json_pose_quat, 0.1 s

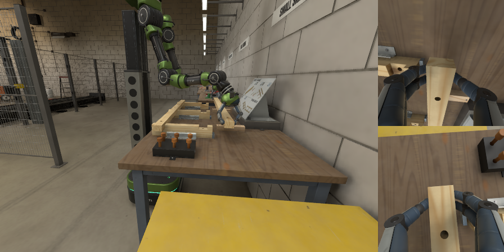R 564 -568 106, -3 -43 -90, -100 -1 4, 39, tips 0 -27 144, 12 29 146, -12 29 146. L 558 373 107, -4 -17 -98, 100 0 -4, 39, tips 0 26 145, 12 -29 146, -12 -29 146. Base. Camera 440 -1326 306, -9 95 -29, 99 10 1
{"right": {"position": [0.564, -0.568, 0.106], "rotation": [0.169, 0.697, -0.683, 0.140], "gripper": 0.039, "thumb": [0.000, -0.027, 0.144], "index": [0.012, 0.029, 0.146], "middle": [-0.012, 0.029, 0.146]}, "left": {"position": [0.558, 0.373, 0.107], "rotation": [0.046, 0.702, 0.707, -0.076], "gripper": 0.039, "thumb": [0.000, 0.026, 0.145], "index": [0.012, -0.029, 0.146], "middle": [-0.012, -0.029, 0.146]}, "base": [0.000, 0.000, 0.000]}

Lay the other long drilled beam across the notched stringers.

{"right": {"position": [0.495, -0.562, 0.104], "rotation": [0.187, 0.700, -0.678, 0.124], "gripper": 0.024, "thumb": [0.000, -0.002, 0.134], "index": [0.012, 0.007, 0.139], "middle": [-0.012, 0.006, 0.139]}, "left": {"position": [0.491, 0.378, 0.104], "rotation": [0.034, 0.700, 0.707, -0.094], "gripper": 0.024, "thumb": [0.000, 0.000, 0.134], "index": [0.012, -0.007, 0.140], "middle": [-0.012, -0.007, 0.140]}}
